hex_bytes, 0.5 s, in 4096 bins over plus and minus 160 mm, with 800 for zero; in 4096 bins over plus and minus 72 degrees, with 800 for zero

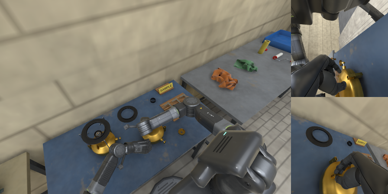R -52 833 470, -1 100 0, 3 0 100, 2, tips 12 36 124, 23 50 124, 7 57 127, -10 43 56, -22 42 51. L -37 842 362, 25 70 66, -95 6 29, 15, tips 15 -26 125, 15 -68 125, 7 -43 74, -10 -40 66, -22 -39 60. Base. Camera 939, -4 74 67, 100 5 0

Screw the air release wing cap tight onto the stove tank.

7EF7E27828007FF7F0F097B575982C80B83981E80D892838800800800800800800800800800800800800D84800800800800800800800800800800800800800800800800800800
